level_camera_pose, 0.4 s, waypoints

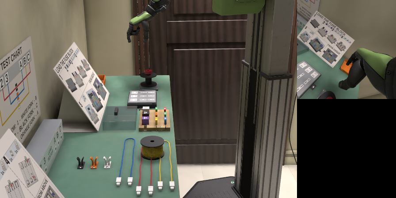R -65 471 1941, -9 99 -5, -99 -9 -14, 39, tips 15 9 124, 15 83 125, 6 44 75, -10 40 66. Base. Camera 1527, -1 37 93, 100 2 0
R484618735491599495401491486039t500500500i500500500m500500500r500500500 B500500500

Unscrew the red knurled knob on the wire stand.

R486619743480598494402480500026t500508500i500493500m500500499r499500500
